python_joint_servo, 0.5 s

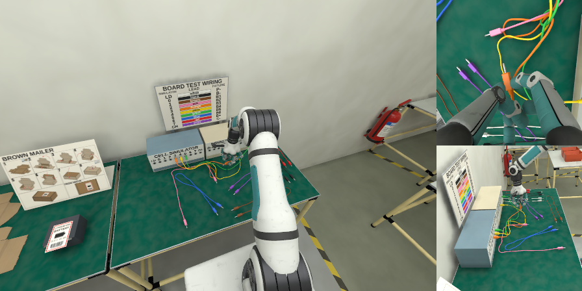R joints 15 51 79 10 57 44, 653 -118 956, -9 17 -98, 43 -89 -19, 39, tips 0 28 100, 10 1 143, 16 22 109, -16 22 108, -12 -4 144. Torso joints 780. Base. Camera 22 159 1731, 69 -24 -68, -32 -95 0
arm.servo_j([0.256, 0.895, 1.380, 0.166, 0.997, 0.766])
arm.gripper.move(0.039)
arm.move_thumb(0.000, 0.028, 0.100)
arm.move_index(0.010, 0.001, 0.143)
arm.move_middle(0.016, 0.022, 0.109)
arm.move_ring(-0.016, 0.022, 0.108)
arm.move_little(-0.012, -0.004, 0.144)
torso.move(0.780)
base.move(0.000, 0.000, 0.000)

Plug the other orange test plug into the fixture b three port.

arm.servo_j([0.171, 0.953, 1.274, -0.047, 1.116, -0.149])
arm.move_thumb(0.000, 0.029, 0.100)
arm.move_index(0.000, 0.000, 0.136)
arm.move_little(0.001, -0.001, 0.136)
